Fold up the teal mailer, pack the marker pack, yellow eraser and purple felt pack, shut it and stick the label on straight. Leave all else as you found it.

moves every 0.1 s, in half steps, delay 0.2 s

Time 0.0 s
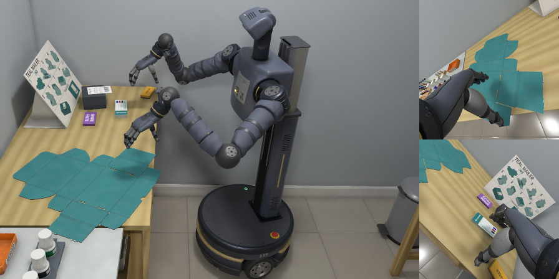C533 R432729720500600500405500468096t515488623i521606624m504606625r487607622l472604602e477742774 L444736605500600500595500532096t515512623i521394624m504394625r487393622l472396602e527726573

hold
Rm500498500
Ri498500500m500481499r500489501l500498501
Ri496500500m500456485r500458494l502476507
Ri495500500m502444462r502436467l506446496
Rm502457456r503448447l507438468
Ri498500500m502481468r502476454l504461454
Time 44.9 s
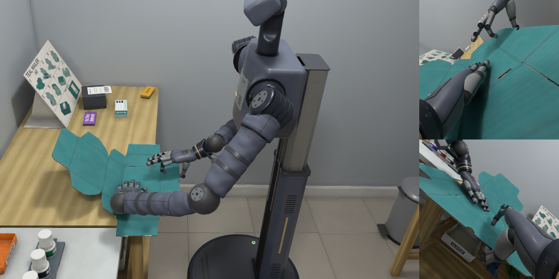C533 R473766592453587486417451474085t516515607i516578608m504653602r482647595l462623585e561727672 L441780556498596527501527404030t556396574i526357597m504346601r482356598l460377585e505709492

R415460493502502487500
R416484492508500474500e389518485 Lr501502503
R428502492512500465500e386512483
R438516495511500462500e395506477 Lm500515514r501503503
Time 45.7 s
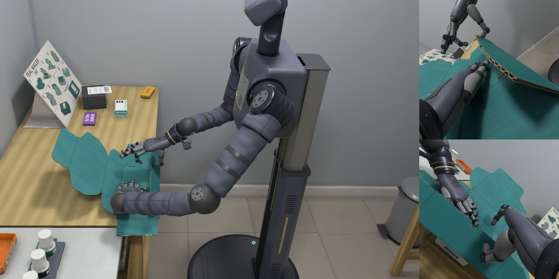C533 R450756590473596492408472472086t516515608i516578608m504653602r482647595l462623585e530731666 L441780556498596527502527404029t556396574i526357597m504346601r482356598l460377585e505709492

R503498502498500506500 Li501505505
R528484505496500517500
R547472505492500526500 Li501504504m501516515
R556472506490500532500 Li501505505r501502502
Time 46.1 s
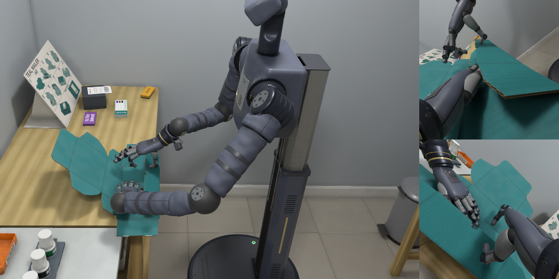C533 R446758590477597493407476472085t516515607i516578608m504653602r482647595l462623585e527731665 L441780556498596527502527404030t556396574i526357597m504346601r482356598l460377585e505709492

R560476507488500535500
R573472518488502533500e609482532
R584468533488504525500e615468541 L504524493485502497500i500505505
R578474560484508513500e607450556
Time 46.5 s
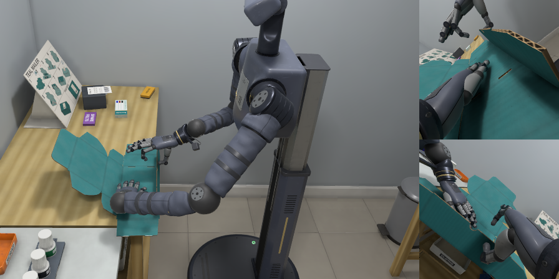C533 R457752591456589487415454474085t515516607i516578608m504653602r482647595l462623585e544730670 L441780556498596527502527404030t556396574i527357597m504346601r483356598l460377585e505709492

R564486587481512504500e597436568 Lm500517515r500502503
R555492597479514498500e586426570
R549494591481514497500e577422562
R540494573485512497500 Lm501517516r501502502
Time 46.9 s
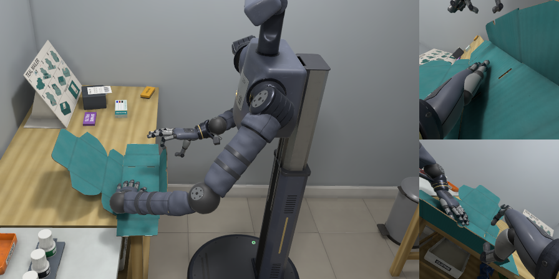C533 R473746603445581480420442486084t515516607i516578608m504653602r482647595l462623585e567720682 L441780556498596527502527404030t556396574i527357597m504346601r482355598l460377585e505709492

R527496552489508498500 Lr501501501
R513500528494504498500
Li501504505
R497502501
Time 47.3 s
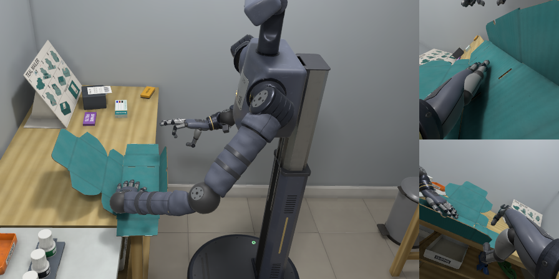C533 R482744619444579474418442499084t515516607i516578608m504653602r482647595l462623585e579706692 L441780556498596527502527404029t556396574i527357597m504346601r482355598l460377585e505709492

hold
Li500504504
Lm501518517
hold
Lm501519517r500502502
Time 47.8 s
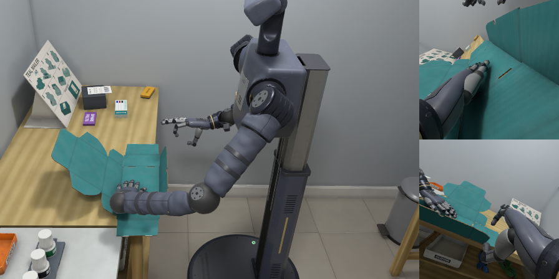C533 R482744620444579474418442500084t515516607i516578608m504653602r482647595l462623585e580705693 L441780556498596527502527404030t556396574i527356597m504346601r483355597l460377585e505709492

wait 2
Rt504502501i500503501
Rt527515504i500519506
Rt547535497i502540505r499500500
Rt549554483i506551496r500499501l499500500 Lm501519517r500501501
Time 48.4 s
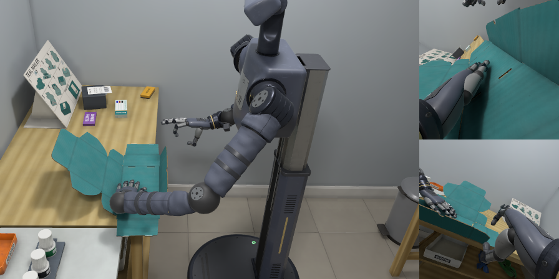C533 R482744620444579474418442500084t518517608i516579608m504653602r482647595l462623585e580705693 L441780556498596527502527404030t556396574i527357597m504346601r482356598l460377585e505709492

Rt527564469i508542488r499500500
Rt498557468i509526485r500500499l499499500
Rt485537478i506511491
Rt487515492i502500500m500499502r500502497 Lm501520517
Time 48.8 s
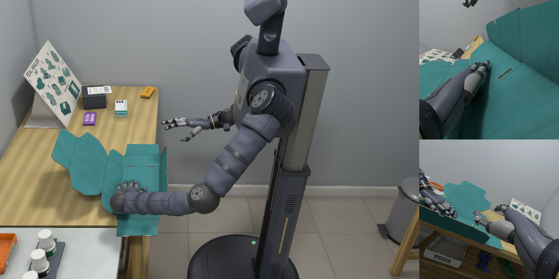C533 R482744620444579474418442500052t573577590i522635605m504653602r482646597l461623585e580705693 L441780556498596527502527404030t556396574i527357597m504346601r482355598l460377585e505709492

Rt494495506i494477518m499482515r500496504l499499502
Rt494479513i490445528m499428521r502453523l501482514
Rt484465512i492420522m501398489r506409506l510439515
Rt472456502i497432508m503414460r507406467l516420486
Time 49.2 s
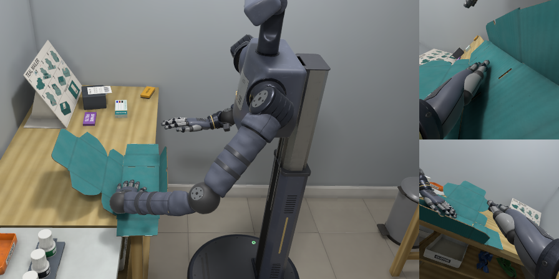C533 R482744620444579474418442500022t557599579i523629611m504643611r482641602l460622586e580705693 L441780556498596527502527404030t556396574i527357597m504346601r482355598l460377585e505709492

Rt472462494i500459498m503459455r506442448l514439462
Ri501487498m501491478l509474463
Rt488487496i500496499m500498493l504496483
Rt495497498i501497499m500500495r500500494l501500494 Lm501520518
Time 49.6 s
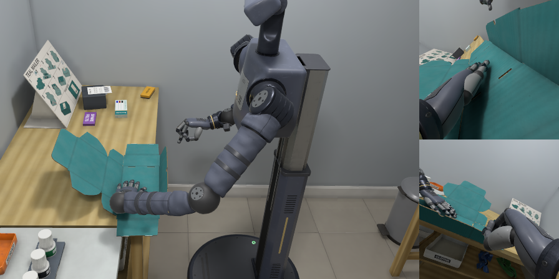C533 R482744620444579474418442500000t530553584i517551626m506544581r490541576l476540571e580705693 L441780556498596527502527404029t556396574i527357597m504346601r482355598l460377585e505709492

R492510502496502502500t497498498i500496499l501500496 Lr501500501
R481526507489502505500
R469546513483500508500r500500499
R458564520478500512500r500500499e473524494 Li501503504m501521518r500501501
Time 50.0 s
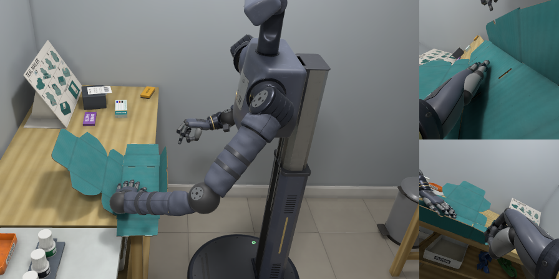C533 R481745620443578473419441502000t522545581i517549625m506544575r490540567l478539561e581705692 L441780556498596527502527404030t556396574i527357597m504346601r482355597l460377585e505709492

R446558516478500512500e451532501
R432528507483500508500e450534495
R432502497490500500500 Li501502502r500501501
R440490489495500489500 Li500502502r500500499
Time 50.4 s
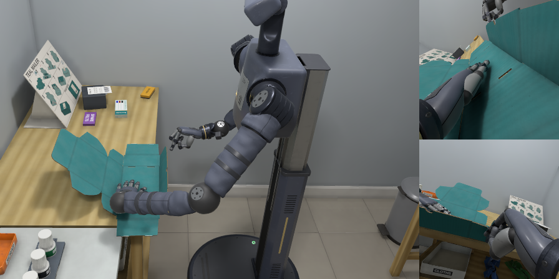C533 R471756623437568462424436511000t521545580i517548625m506544574r490540566l478538560e575710691 L441780556498596527502527404030t556396574i527357597m504346602r483355598l460377585e505709492

R447482481495500482500e463524490
R454478471494500477500e420510528
R461484464495500468500e397504542 Li501503503r500499498
R474490456495500461500 Lm502521518r500499498
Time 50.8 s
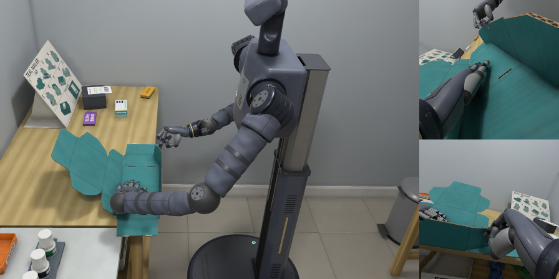C533 R460753620443571458419443514000t521544580i517546624m506544574r490540566l478538560e568717687 L441780556498596527502527404029t556396574i526357597m504347602r482356599l460377585e505709492

R489490442494500459500i500503501
R510496432495500465500 Li500502502r499499497
R530502431496498471500 Lr499499497
R538508444496498478500e490520469 Lr499498496
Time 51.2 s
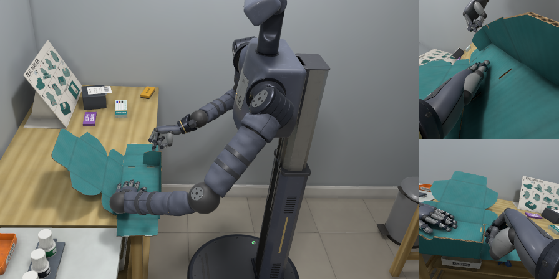C533 R456751609463582456407467516000t521544580i517548625m506544574r490540566l478538560e547718692 L441780556498596527501527404029t556396574i527357597m504347602r483356599l460377585e505709492

R537514460497500483500i500499500e503514478 Lr499498495
R523510480498500489500 Lr499497494
R506496494i500498499 Lr499496493
R488474507 Lr500500501
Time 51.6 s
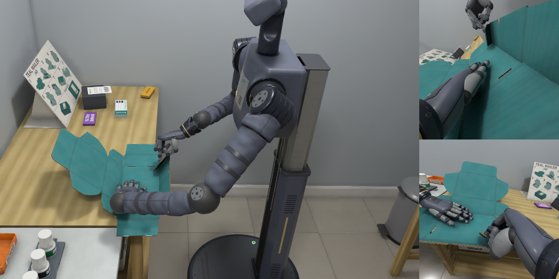C533 R465753599476585453403481516000t521544580i517550625m506544574r490540566l478538560e544723686 L441780556498596527502527404030t556396574i527357597m504346602r482354596l460377585e505709492

R474452514 Lr501502504
R453446526502498494500
R435454538505494486500
R420468550508488477500i500502501 Lr500501501
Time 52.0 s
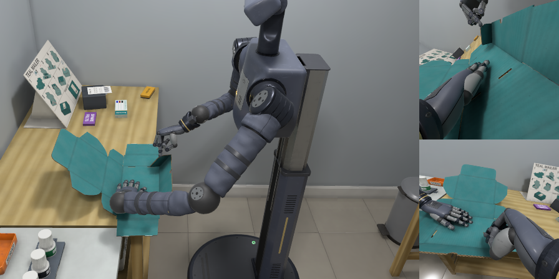C533 R462746600477585453403483516000t521544580i518546624m506544574r490540566l478538560e541722686 L441780556498596527502527404030t556396574i527357597m504346602r482354596l460377585e505709492

R410482558510486471500
R404490560511484466500
R400494558509484465500
R399504553507486464500
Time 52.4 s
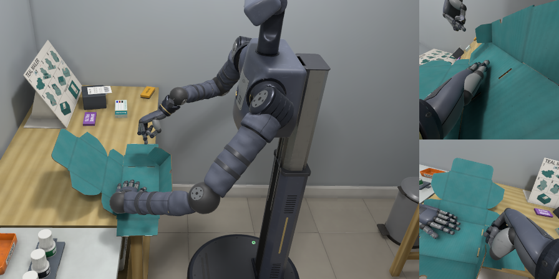C533 R445740612496591458400499507000t521544580i518547624m506544574r490540566l478538560e521714694 L441780556498596527501527404030t556396574i527357597m504346601r483355597l460377585e505709492

R398516547507486464500
R399530538506486466500
R402542530505488467500
R421558521505490475500
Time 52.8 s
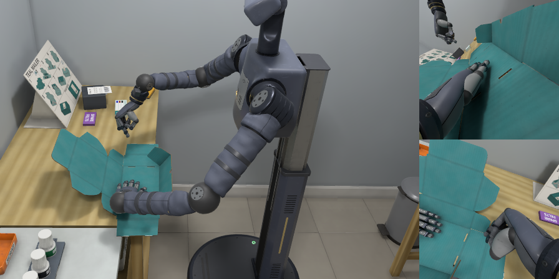C533 R425741623525590464403525496000t521544580i518548625m506544574r490540566l478538560e501705693 L441780556498596527502527404030t556396574i527357597m504346602r483355597l460377585e505709492

R446570512504494483500 Lm501522519
R474576499504496491500
R491574489 Li500502503
R501556474
